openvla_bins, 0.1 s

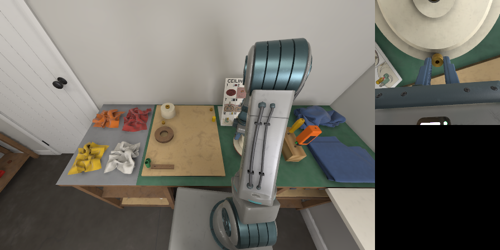R 276 59 768, 0 64 77, -29 73 -61, 21. Base. Camera 716, 0 -64 -77

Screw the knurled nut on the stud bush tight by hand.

128 128 128 128 150 155 40 128 128 128
